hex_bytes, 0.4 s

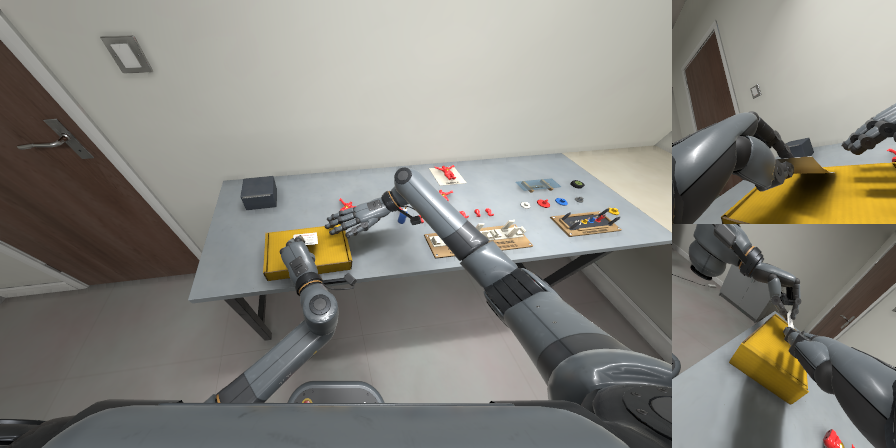R 72 580 443, -24 97 -5, -96 -25 -14, 28, tips 58 103 74, 33 143 97, 6 153 102, -22 144 97. L -99 532 366, -12 64 75, 55 68 -49, 0, tips 17 -40 122, 24 -52 124, 6 -44 67, -13 -42 60. Base. Head 0 50. Camera 645, 0 77 64, 100 0 0

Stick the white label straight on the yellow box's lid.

7F488D842800800800B368008008008008008008008008008008008007A98AA8777FB7F57B1FFF800800800800800800800800800800800800800800800800800
